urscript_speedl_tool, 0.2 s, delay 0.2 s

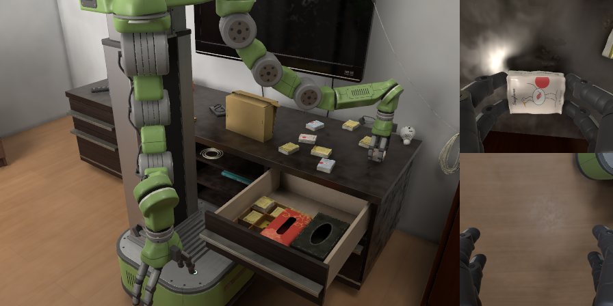R -153 725 695, 0 100 0, 60 0 80, 126, tips 18 -74 147, 18 74 147, -18 74 147, -18 -74 147. L 575 740 1376, 0 100 0, 51 0 86, 64, tips 18 40 147, 18 -40 147, -18 -40 147, -18 40 147. Base. Camera 1271, 0 47 88, 100 0 0

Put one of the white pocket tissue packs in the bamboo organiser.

speedl(in_tool([0.000, 0.000, 0.000, 0.00, 0.00, 0.00]), a=5) # right
rq_move(0) # right
set_thumb([0.000, 0.000, 0.000]) # right
set_index([0.000, 0.000, 0.000]) # right
set_middle([0.000, 0.000, 0.000]) # right
set_ring([0.000, 0.000, 0.000]) # right
speedl(in_tool([0.077, -0.236, -0.032, 0.00, 0.00, 0.07]), a=5) # left
rq_move(131) # left
set_thumb([0.000, 0.000, 0.000]) # left
set_index([0.000, 0.000, 0.000]) # left
set_middle([0.000, 0.000, 0.000]) # left
set_ring([0.000, 0.000, 0.000]) # left
set_base([0.000, 0.000, 0.00])
